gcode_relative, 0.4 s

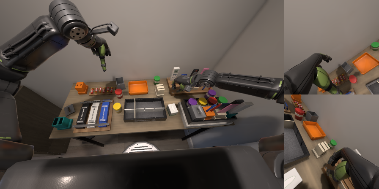R 470 -259 104, 2 3 -100, 87 50 3, 14, tips 15 32 124, 24 61 125, 6 62 125, -10 40 66, -21 39 60. L 502 147 327, 0 0 -100, -100 0 0, 96, tips 15 12 123, 23 -106 124, 6 -106 125, -10 -40 67, -21 -39 59. Base. Head -3 56. Camera 94 -5 618, 56 -3 -83, -6 -100 0

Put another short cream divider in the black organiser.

T1 G91 G1 X23.5 Y-80.8 Z3.0 A-0.5 B0.2 C-16.9 S14.3
T2 G91 G1 X0.0 Y-0.4 Z0.1
